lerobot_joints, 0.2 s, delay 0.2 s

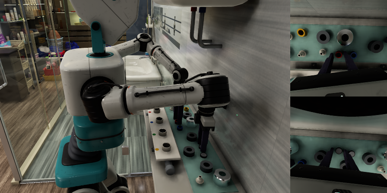R joints 101 23 -119 91 -79 65 -101, 479 -106 15, 0 0 -100, -26 -97 0, 43. L joints 104 27 -120 99 99 -65 66, 455 122 22, 0 0 -100, -1 -100 0, 43. Torso joints 345. Base. Camera 40 -802 614, 22 88 -41, 97 -25 -1
{"right_j1.pos": 101.4, "right_j2.pos": 22.6, "right_j3.pos": -119.2, "right_j4.pos": 91.3, "right_j5.pos": -79.0, "right_j6.pos": 65.4, "right_j7.pos": -101.4, "right_grip.pos": 34, "left_j1.pos": 103.6, "left_j2.pos": 26.9, "left_j3.pos": -119.8, "left_j4.pos": 99.0, "left_j5.pos": 99.2, "left_j6.pos": -65.3, "left_j7.pos": 66.5, "left_grip.pos": 34, "t1.pos": 345.0, "forward.pos": 0.0, "left.pos": 0.0, "turn_left.pos": 0.0}

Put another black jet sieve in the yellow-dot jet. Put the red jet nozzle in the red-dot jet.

{"right_j1.pos": 101.4, "right_j2.pos": 22.5, "right_j3.pos": -119.2, "right_j4.pos": 91.2, "right_j5.pos": -78.9, "right_j6.pos": 65.4, "right_j7.pos": -101.0, "right_grip.pos": 19, "left_j1.pos": 103.6, "left_j2.pos": 26.9, "left_j3.pos": -119.8, "left_j4.pos": 99.0, "left_j5.pos": 99.2, "left_j6.pos": -65.3, "left_j7.pos": 66.4, "left_grip.pos": 18, "t1.pos": 345.0, "forward.pos": -0.2, "left.pos": 0.0, "turn_left.pos": 0.0}
